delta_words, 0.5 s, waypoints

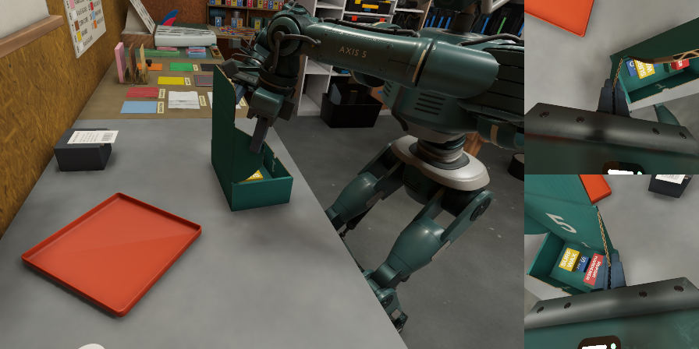R -64 301 782, -45 72 -53, -76 -1 65, 2. L 14 283 541, -18 98 4, 27 1 96, 1. Base. Camera 460, 5 54 84, 100 -9 0

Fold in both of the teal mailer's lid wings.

R right 4 down 18 near 72 tipnear 8 cw 25 tipleft 7 close 1 L right 3 down 8 near 8 ccw 35 tipleft 7 close 1 B500500500
